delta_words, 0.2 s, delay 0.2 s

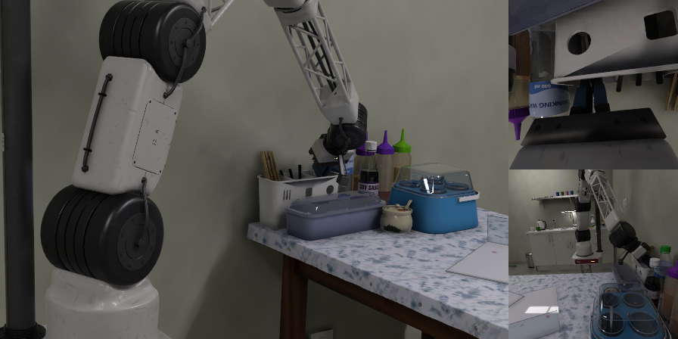R 189 422 2193, -29 72 64, -88 6 -46, 7. Camera 558, 1 19 98, 100 -4 0

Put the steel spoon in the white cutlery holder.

R down 6 near 1 tipaway 0 open 11
